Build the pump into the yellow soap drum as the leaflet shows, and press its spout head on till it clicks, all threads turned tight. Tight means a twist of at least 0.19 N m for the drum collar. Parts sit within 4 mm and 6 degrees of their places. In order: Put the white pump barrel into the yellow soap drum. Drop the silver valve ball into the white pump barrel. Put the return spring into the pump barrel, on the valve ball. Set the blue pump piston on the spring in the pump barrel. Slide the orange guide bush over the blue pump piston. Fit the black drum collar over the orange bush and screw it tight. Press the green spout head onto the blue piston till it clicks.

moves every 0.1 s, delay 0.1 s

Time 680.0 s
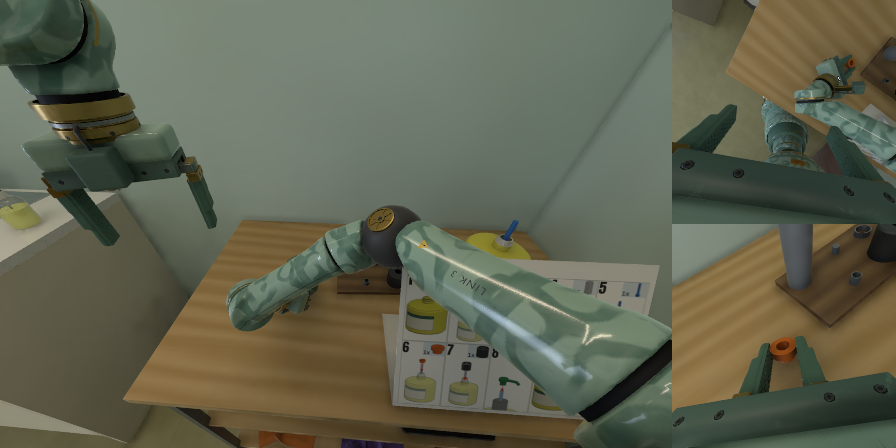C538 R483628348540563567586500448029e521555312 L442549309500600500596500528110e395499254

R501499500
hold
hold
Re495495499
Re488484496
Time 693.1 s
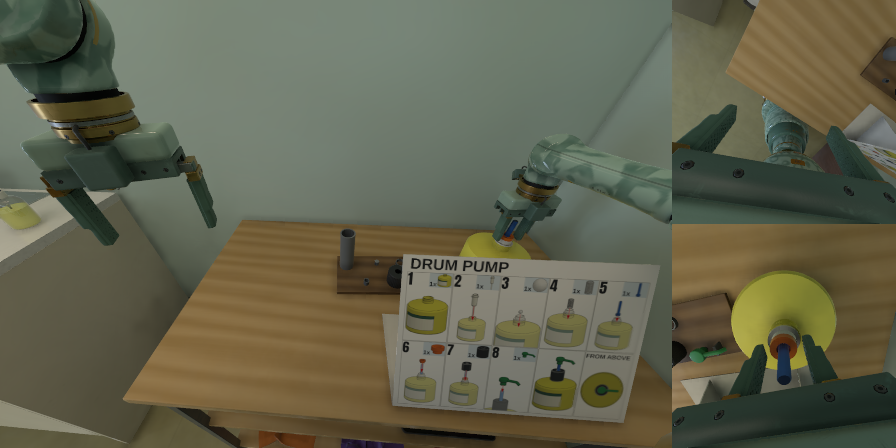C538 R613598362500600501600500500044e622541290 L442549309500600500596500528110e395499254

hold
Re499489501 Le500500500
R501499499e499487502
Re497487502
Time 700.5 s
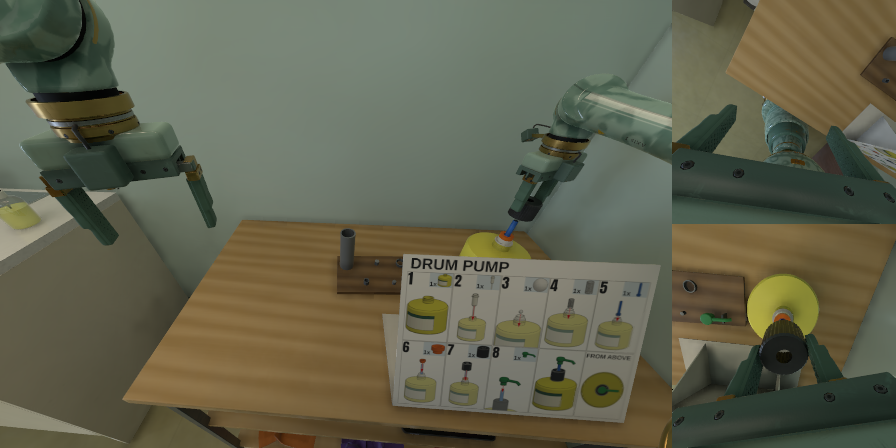C538 R614577362500600501596500528051e620531290 L442549309500600500596500528110e395499254

R499529500
R499525500
R500520500
R500517499500500500500
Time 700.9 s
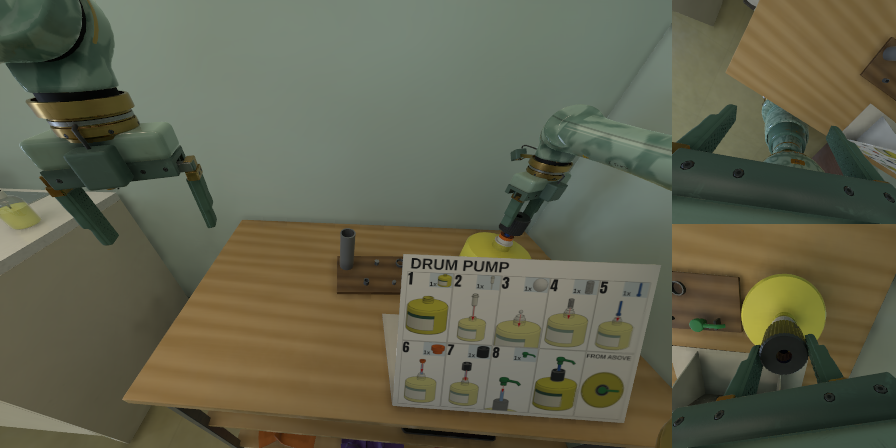C538 R613588362500600501596500529051e621534290 L442549309500600500596500528110e395498254

R500518499e501502501
R500520500e500501501
R500517500
R500513500
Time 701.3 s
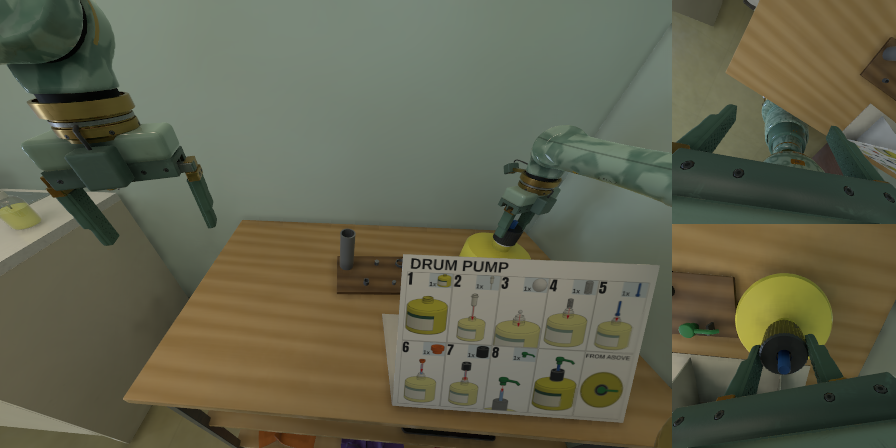C538 R613596362500600501596500529051e621536291 L442549309500600500596500528110e395499254

R500508500
hold
hold
R501504499
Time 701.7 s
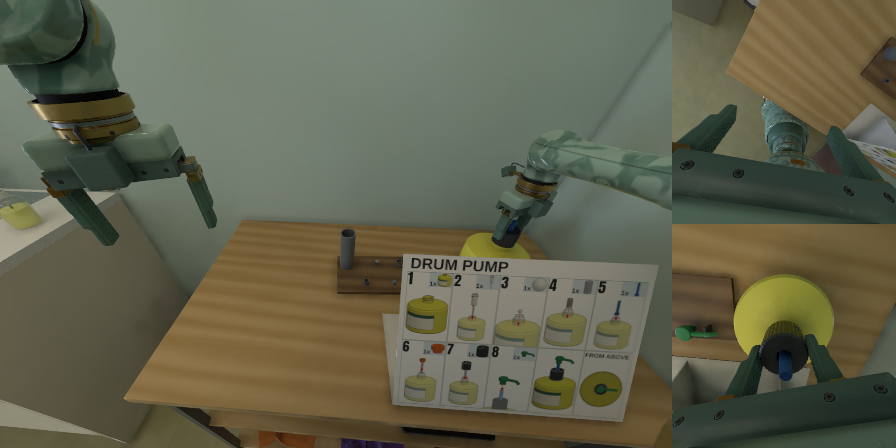C538 R613597363501600501596498528051e621536291 L442549309500600500596500528110e396499254

R501502499
R502501499
R502502500
R502503500
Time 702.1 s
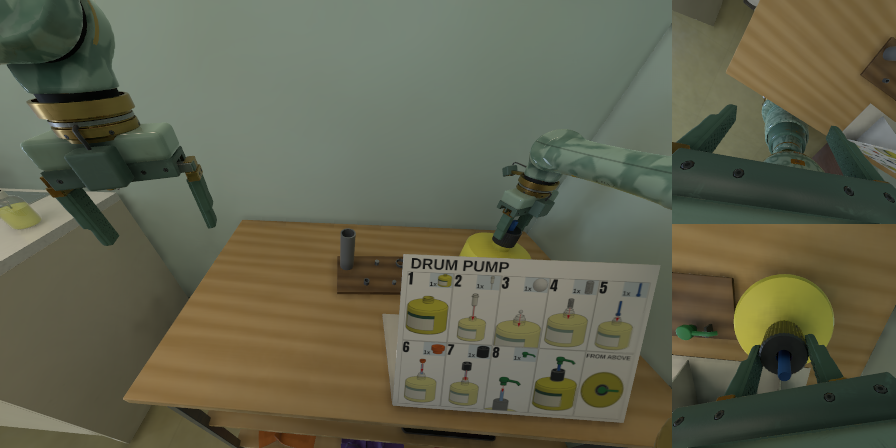C538 R614597362500600501596500528051e621536291 L442549309500600500596500528110e395499254

R500502500
R500502499
R500502499
hold
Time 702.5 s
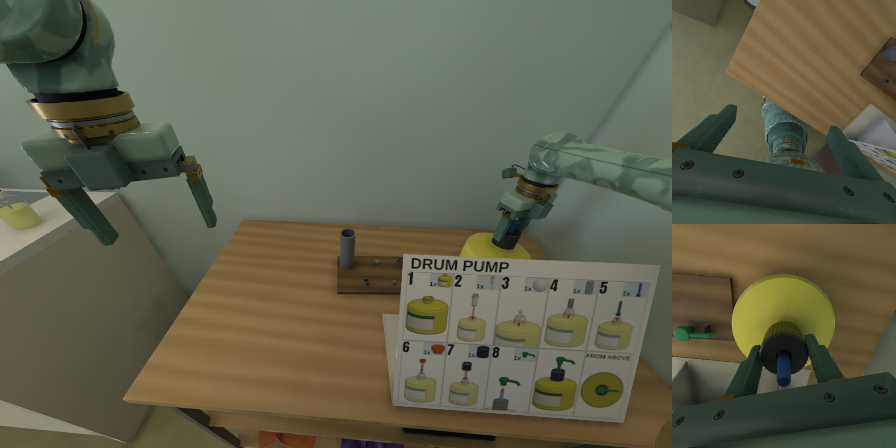C538 R614598363500600501596499528051e621536291 L442549309500600500596500528110e395499254

hold
R500501500500523500500
R500501500500546500500
R500501499500555500500
R500502499500556499500
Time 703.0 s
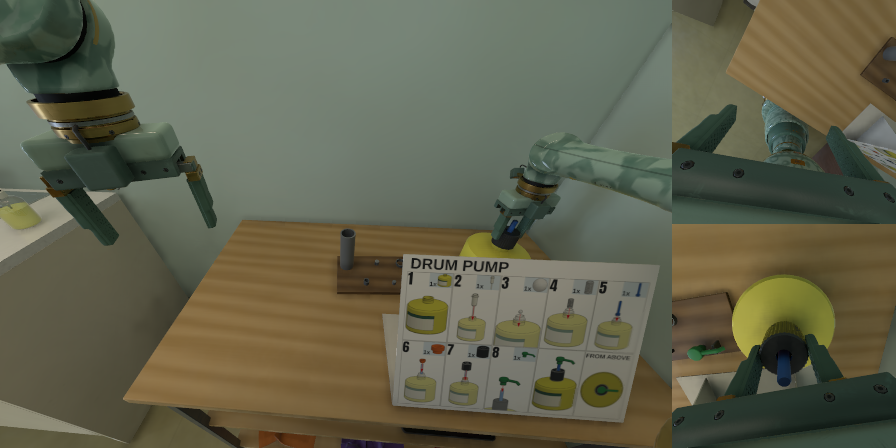C538 R614598363500600501599500485051e621536291 L442549309500600500596500528110e395499254

R500502500500555499500
R499501501501555499500
R499501501501556499500
R499501501501556499500
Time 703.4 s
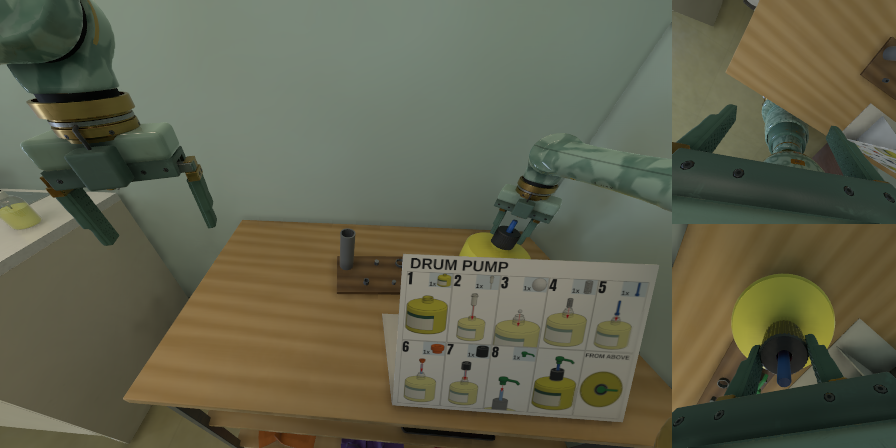C538 R614599363500600501556501417051e621536291 L442549309500600500596500528110e395499254

R500501501501556499500
R499501502501556499500
R499501502501556499500
R500501502501556499500
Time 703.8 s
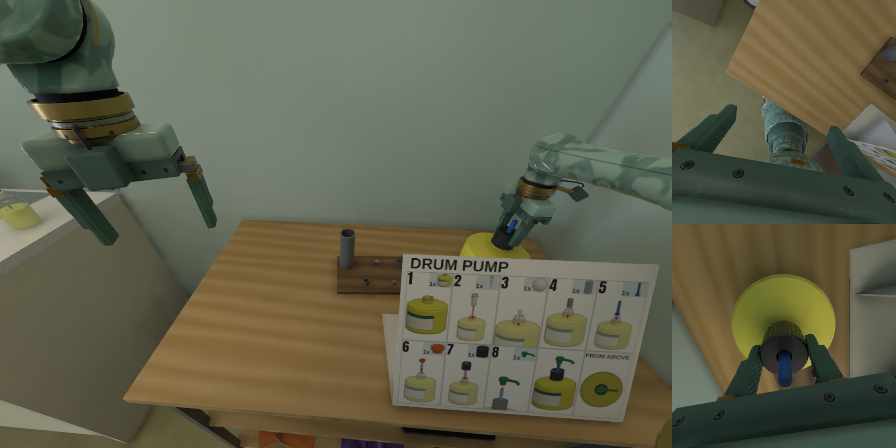C538 R614599363500600500476500403051e620535291 L442549309500600500596500528110e395499254

R500501502501556499500e499503500
R500501502501556498500
R500501502501556498500
R500501503501555498500
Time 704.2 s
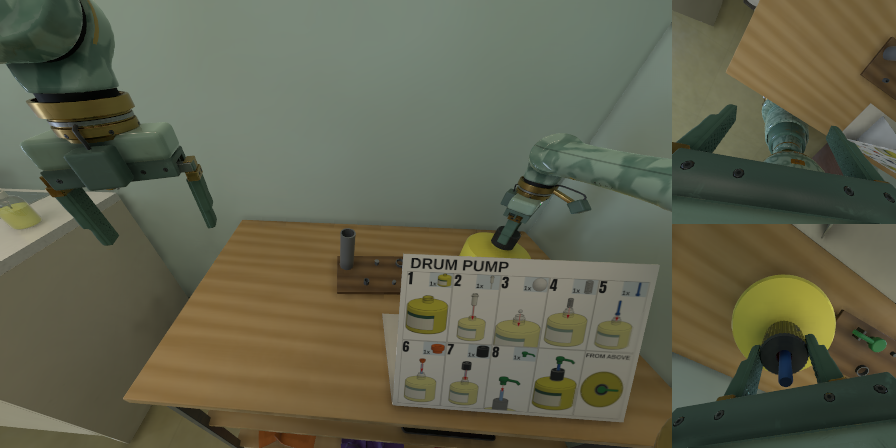C538 R614599362499600500411499454051e620536291 L442549309500600500596500528110e395499254

R500501503502555498500
R501501502502556497500
R501501502501556497500
R501501502501555498500e499502501
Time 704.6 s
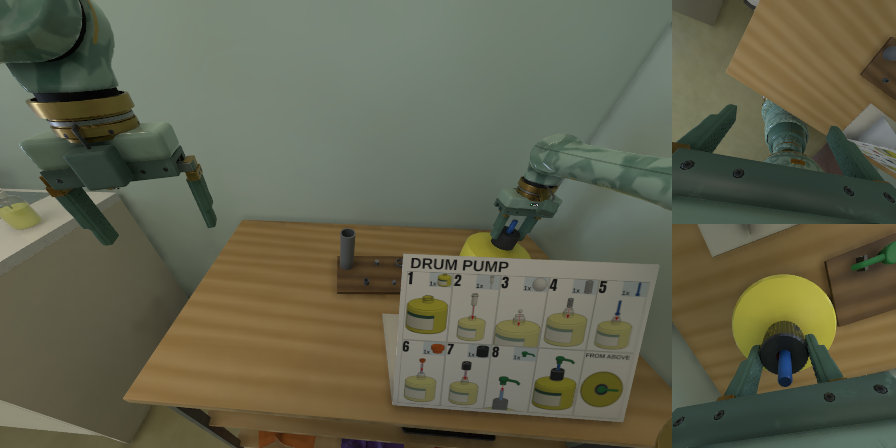C538 R614599362499600500406499534051e621535291 L442549309500600500596500528110e395499254

R501501502501556498500
R501501502500556498500
R501501502500556498500
R501501501500555498500e499502502 Le500500501
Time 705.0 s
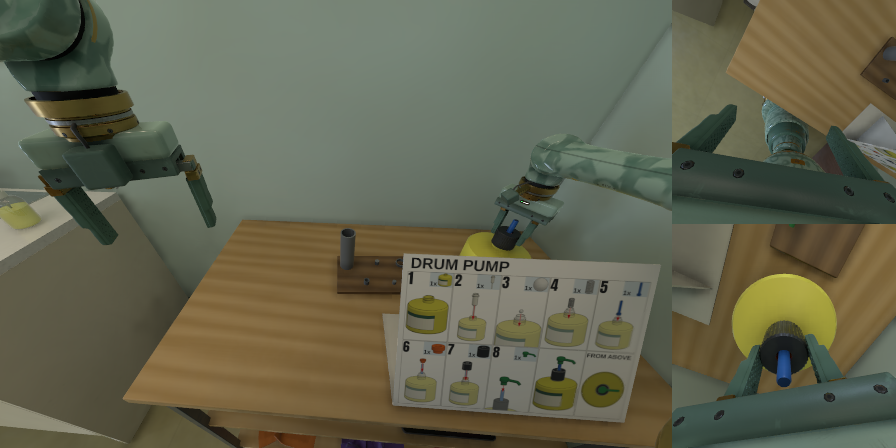C538 R614599362498600501462498592051e621535291 L442548309500600500596500528110e396498254

R501501501500556498500
R501501501500553498500
R501501501500540498500
R501500501500524499513
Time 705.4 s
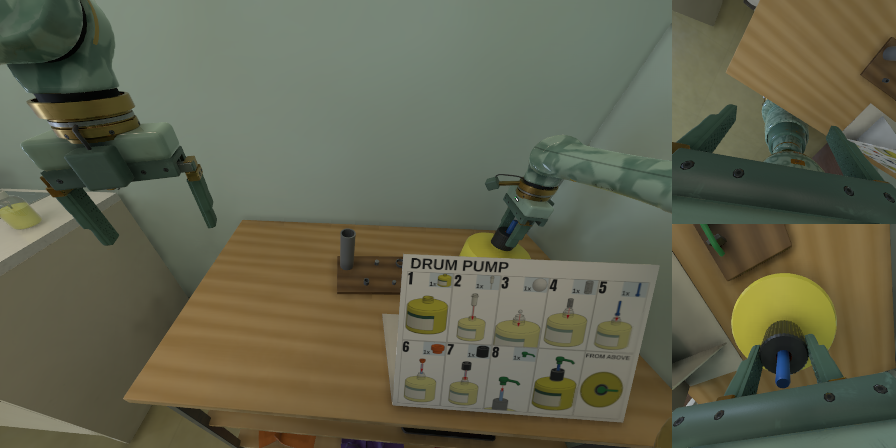C538 R614599362500600501538499592051e621536291 L442549309500600500596500528110e395499254

R501500501500511499500
hold
hold
R499499499500497500500
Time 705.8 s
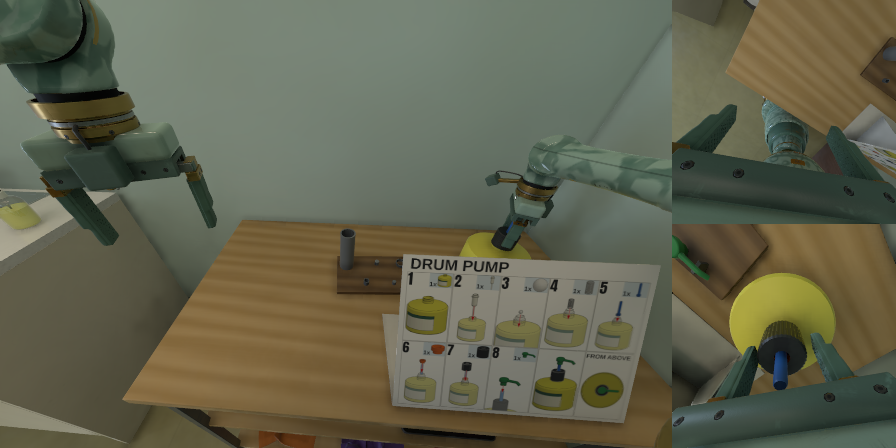C538 R614599363500600501551499586064e621536291 L442549309500600500596500528110e395499254

R499500499500478500500
R500500500499458501500
R500499500499448501500
R500499499499447501500
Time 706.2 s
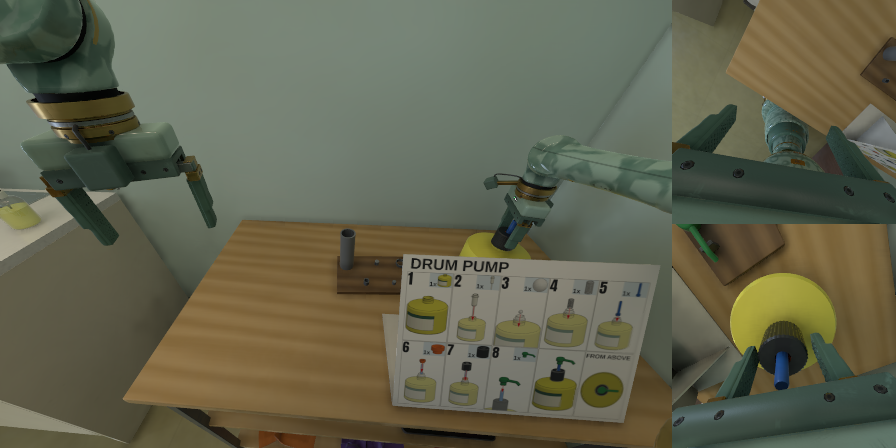C538 R614599363500600500512500599064e621537291 L442549309500600500596500528110e395499254

R500500499500447500500
R500500500500447500500
R500500500499447501500e500500499
R500500499499447501500
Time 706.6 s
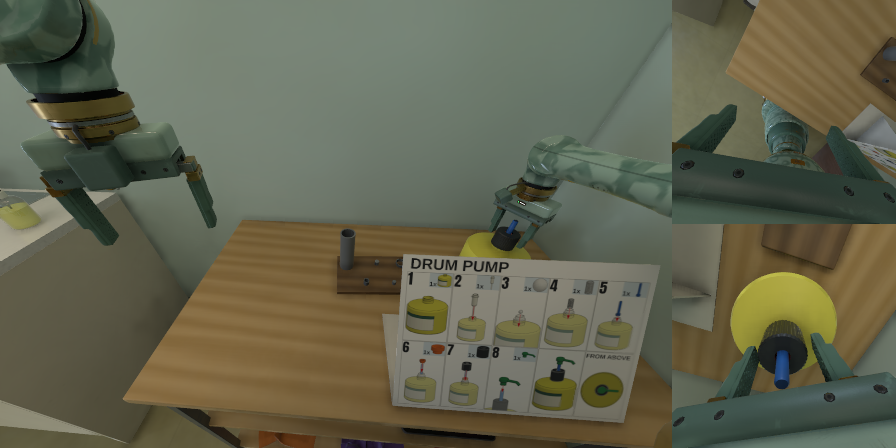C538 R614600363500600501436500577064e621538291 L442549309500600500596500528110e395499254

R500499499499448501500
R500499499499447500500
R500499500500447500500
R500500500500447501500
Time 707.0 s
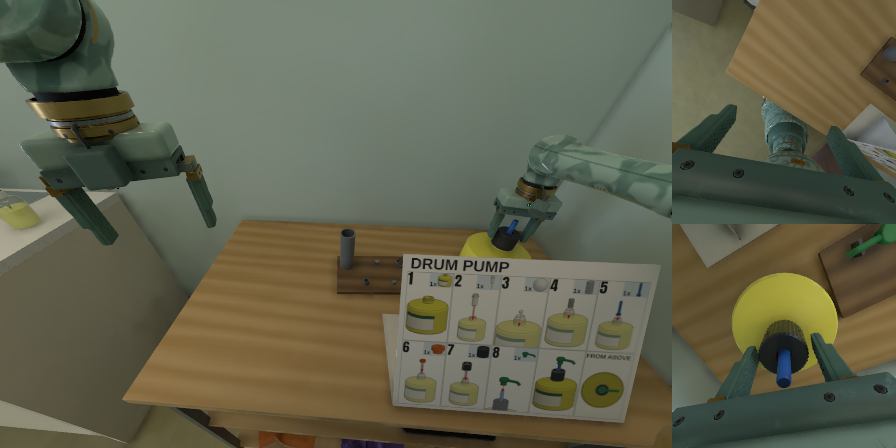C538 R614599362500600500400500508064e621539291 L442549309500600500596500528110e395499254

R500500500499447501500e499499501
R500500500499447500500
R499499499500448500500
R499500499500447501500
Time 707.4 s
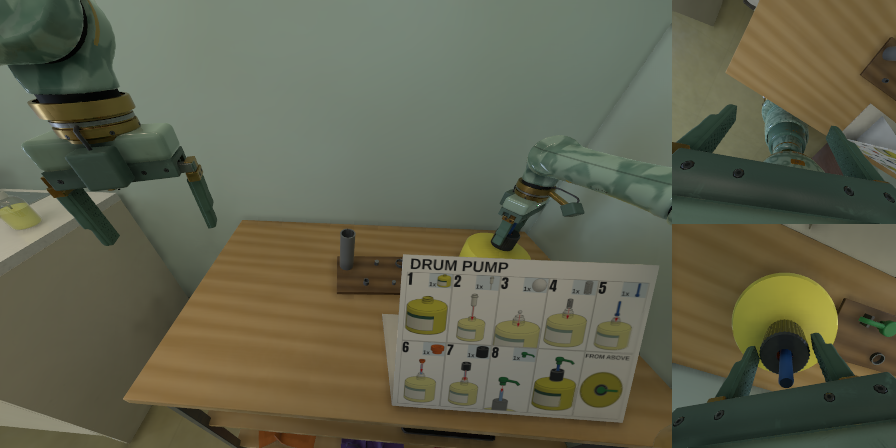C538 R614600363500600500424500435064e621540291 L442549309500600500596500528110e395499254

R500499500499447501500
R500500500499447500500
R500500499500447500500
R500499499500447501500
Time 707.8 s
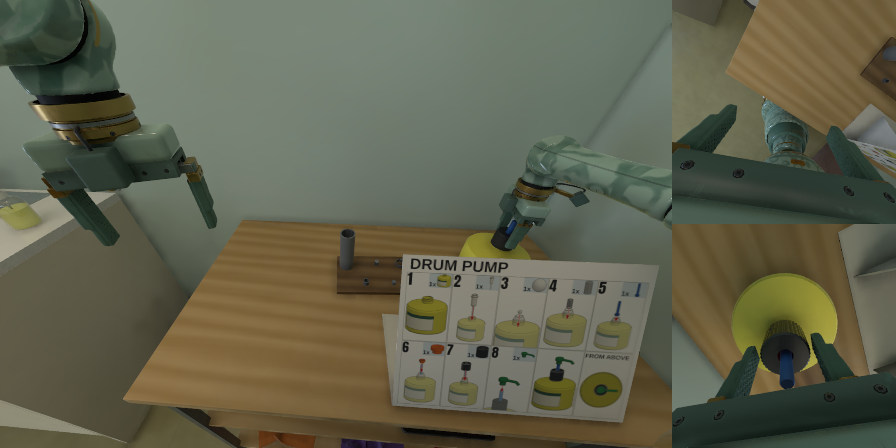C538 R614600363500600500494500400064e621542291 L442549309500600500596500528110e395499254

R500499499500447501500e501499500
R500500500499447500500
R500499500499447500500
R499499500500447501500
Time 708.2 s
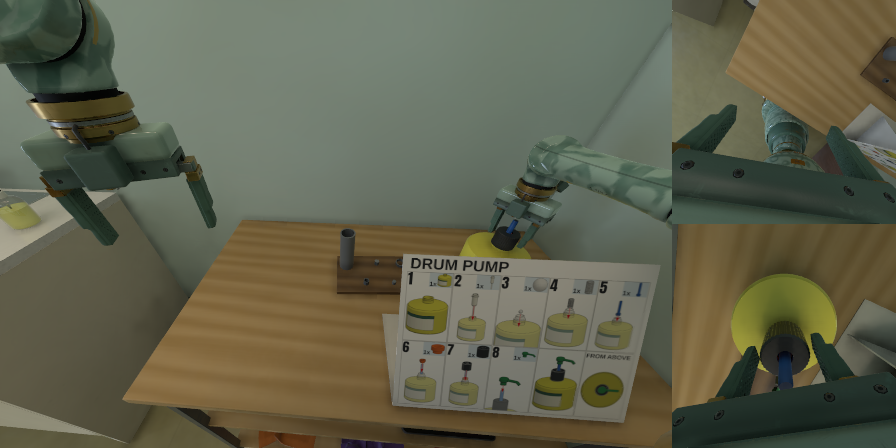C538 R614599362500600500568500426064e621542291 L442549309500600500596500528110e395499254

R500500499500448501500
R500500499499447501500
R500500499499447500500
R500500500500450500500e500499501
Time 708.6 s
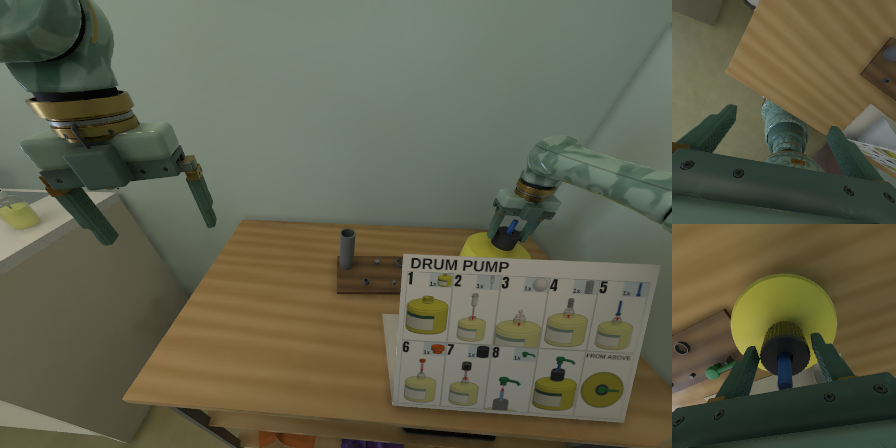C538 R614599362500600500600500498064e621543291 L442549309500600500596500528110e395499254

R500499500500463501500
R500499499500478501500
R500500499500490500500
R500499500500497500500
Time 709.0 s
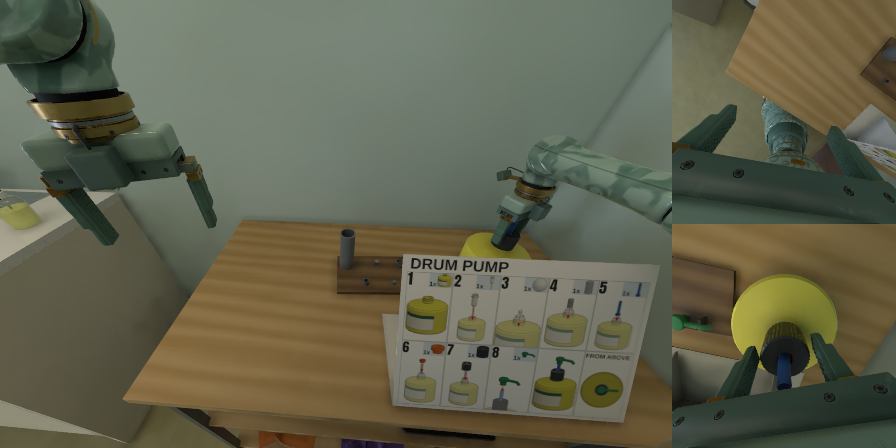C538 R614600362500600500590500544064e621543291 L442549309500600500596500528110e395499254

hold
R500499500500500500484
hold
hold
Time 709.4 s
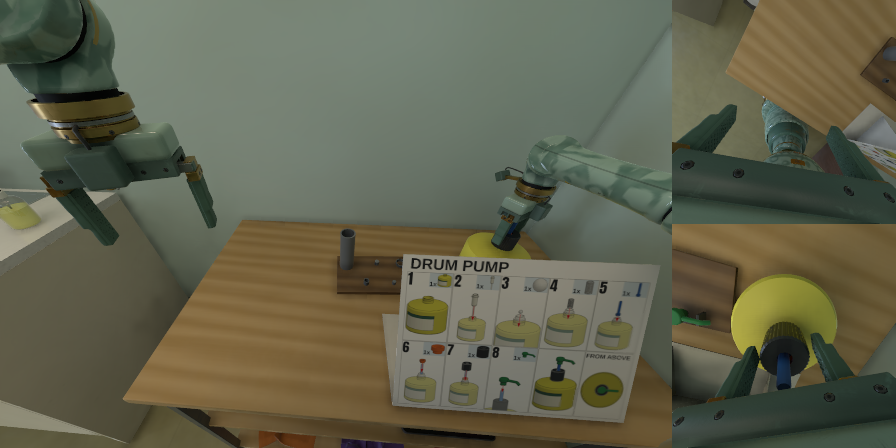C538 R614599363500600500589500545051e621543291 L442549309500600500596500528110e395499254

hold
R500500499
R500500499500500500495
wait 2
R500500499501522500500
R500500499501545499500
R500500499501553499500
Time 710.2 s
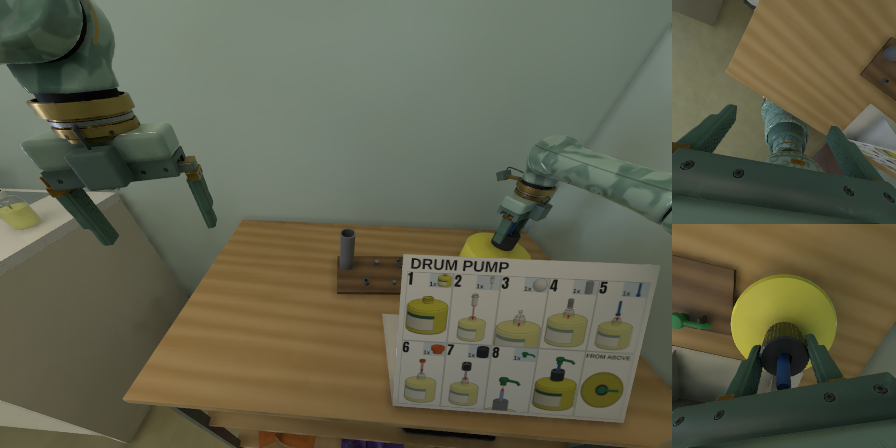C538 R614599362500600500597500524051e621543291 L442549309500600500596500528110e395499254

R499500499501553499500
R499500499500553499500
R499500499500553498500e499495502
R499500499500554498500
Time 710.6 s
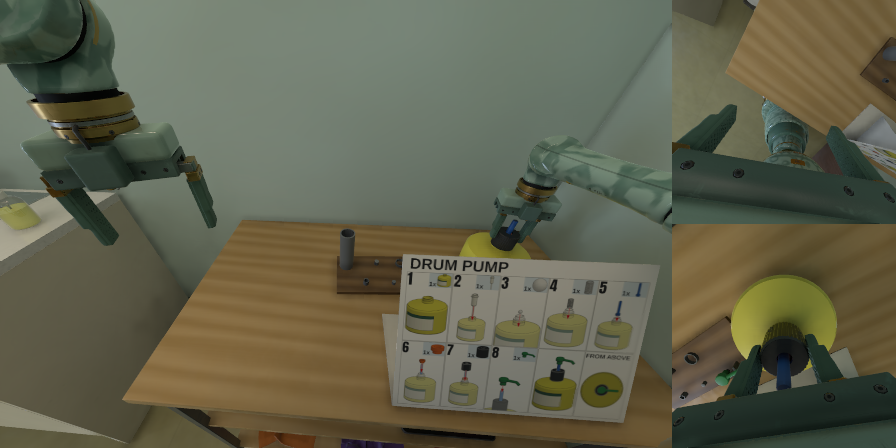C538 R614600363499600501585501447051e621542291 L442549309500600500596500528110e395499254

R498500499500553498500
R498500499500553499500
R498500499500553499500
R498500500500553499500
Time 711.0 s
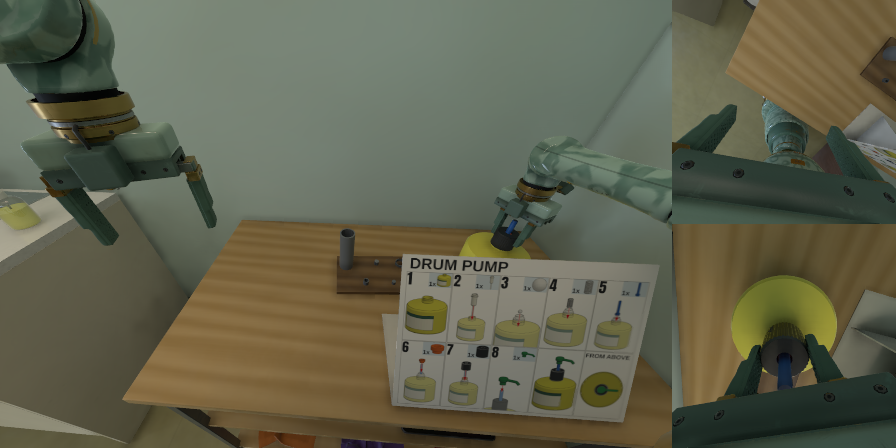C538 R614600362500600501521501402051e621541290 L442549309500600500596500528110e395499254

R498500500500553499500
R497500501500554499500
R497500501501554500500e500495500
R498500501501554500500
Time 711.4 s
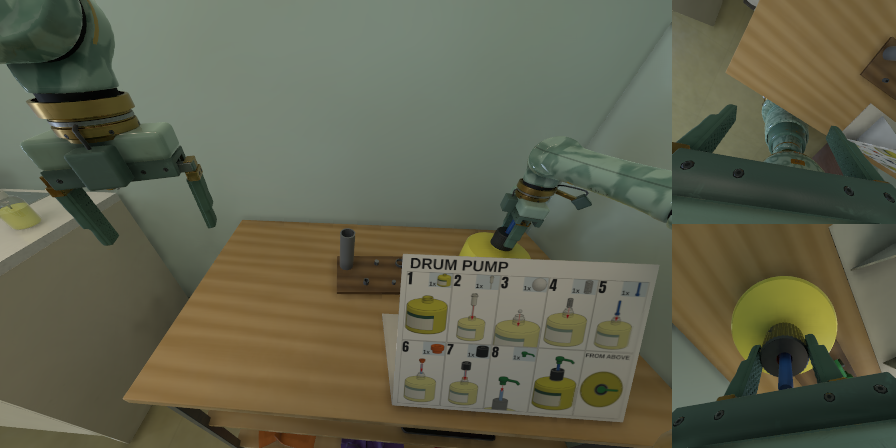C538 R614600362500600500445500416051e621540291 L442549309500600500596500528110e395499254

R498500502501553499500
R498500502501553499500
R499499503502553499500
R499499503502554499500
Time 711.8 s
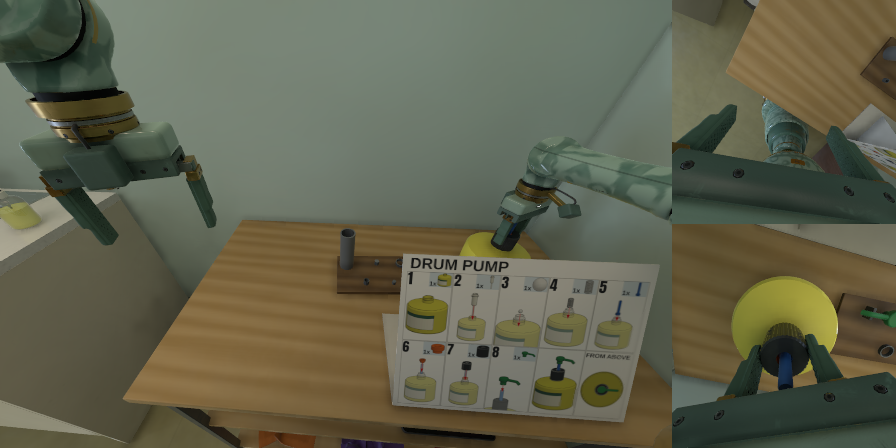C538 R614600362500600499402500481051e621540291 L442548309500600500596500528110e395499254

R499499503502554499500
R500499503502553498500e500494500
R500499502501554498500
R500499502501554498500
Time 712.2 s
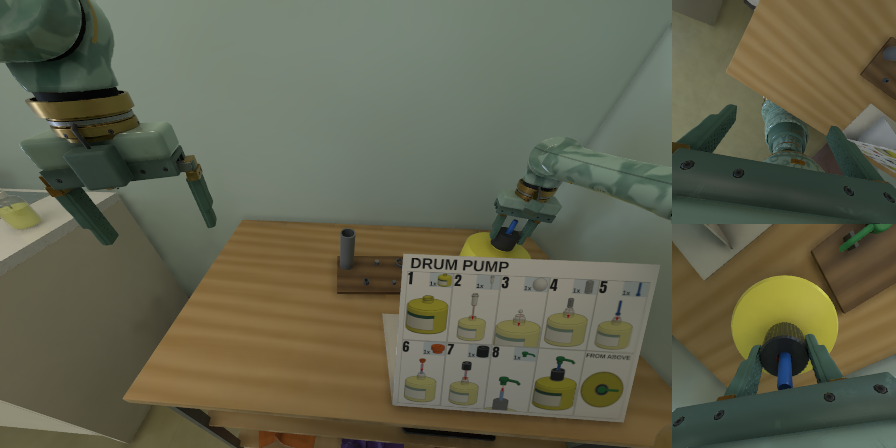C538 R614600362499600500418499557051e621538291 L442548309500600500596500528110e395499254

R501499502501554498500
R501499502500554498500
R501499501500554498500
R501499501500553498500
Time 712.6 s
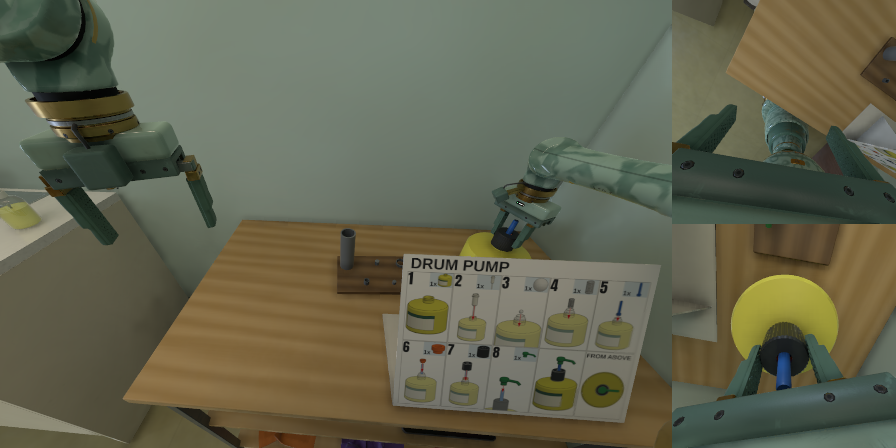C538 R614600362499600501484499599051e621538291 L442548309500600500596500528110e395499254

R501499501500551498500e498494503
R501499501500538499500
R501499500500523499513
R501499500500511499500
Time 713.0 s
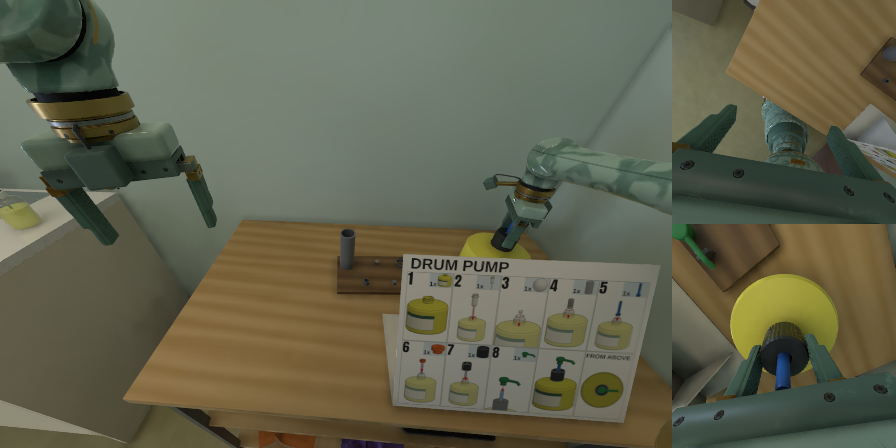C538 R614601363500600501546500589056e621536291 L442549309500600500596500528110e395499254

hold
hold
R500499499500496500500
R500499500500478500500
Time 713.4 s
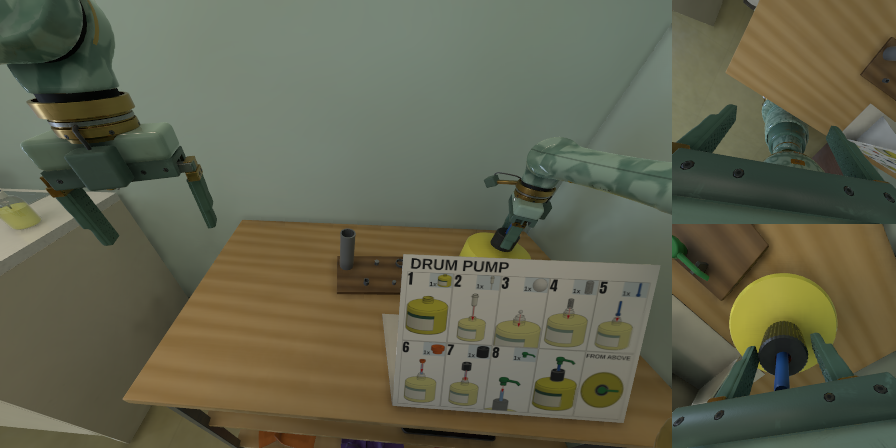C538 R614600362500600500551500586064e621536291 L442549309500600500596500528110e395499254

R500500500500457501500
R500500499499447501500
R500499499499446500500
R500499500499447500500
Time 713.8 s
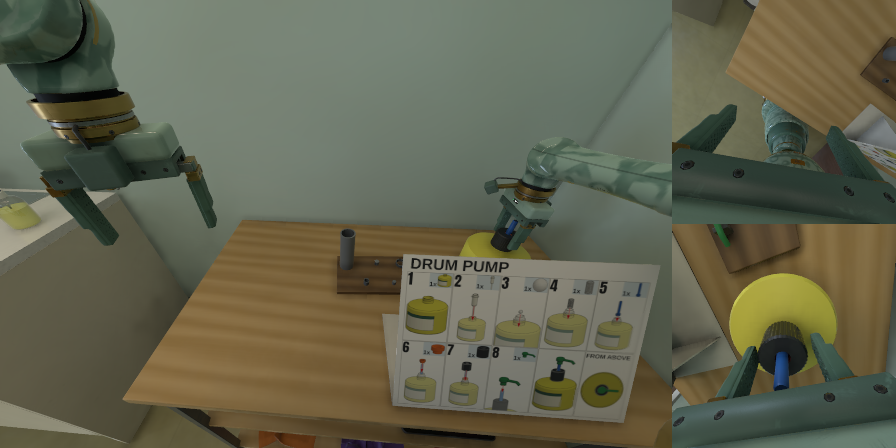C538 R614600362500600500490500599064e621538291 L442549309500600500596500528110e395499254

R500500500499446501500e500500499
R500500499499446501500
R500499499500447501500
R500499499500447501500
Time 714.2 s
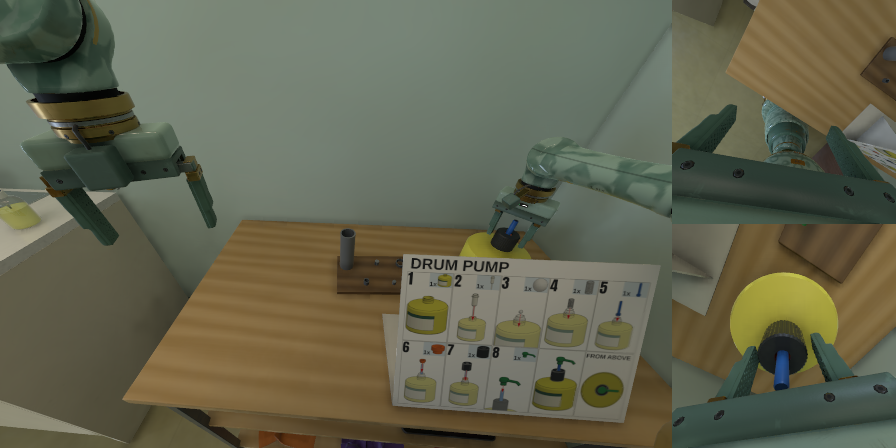C538 R614600362500600500421500561064e621539291 L442549309500600500596500528110e395499254

R500499500499446500500
R500500500499446500500
R499500500499446501500e500499499
R500500499500446501500
